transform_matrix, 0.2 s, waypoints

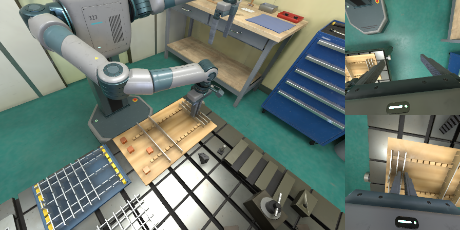R 644 131 58, 0 0 -100, -3 -100 0, 13. L 480 449 300, 0 0 -100, 0 100 0, 128. Base. Camera 907 -340 662, -42 48 -77, 69 72 8
right matrix: 0.999 -0.033 -0.002 0.644 -0.033 -0.999 0.003 0.131 -0.002 -0.003 -1.000 0.058; gripper: 0.013
left matrix: -1.000 -0.001 -0.003 0.480 -0.001 1.000 -0.001 0.449 0.003 -0.001 -1.000 0.300; gripper: 0.128
base: 0.000 0.000 0.000

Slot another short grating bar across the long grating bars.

right matrix: 0.999 -0.042 0.005 0.645 -0.042 -0.999 0.005 0.130 0.005 -0.005 -1.000 0.051
left matrix: -1.000 0.000 -0.003 0.480 0.000 1.000 -0.001 0.450 0.003 -0.001 -1.000 0.300
